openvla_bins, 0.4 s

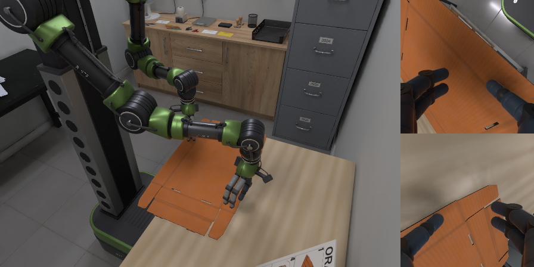R 115 212 885, -31 92 22, -56 1 -83, 64, tips 0 -41 145, 12 40 146, -12 40 146. L -39 12 1149, 9 99 11, -5 -10 99, 50, tips 0 34 145, 12 -33 147, -12 -33 147. Base. Camera 1595, -4 -76 -64

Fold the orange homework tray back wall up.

139 120 140 133 171 164 137 128 128 128 128 129 128 128 129 128 128 128 128 128 128 128 102 128 128 128 128 128 128 128 128 128 128 128 128
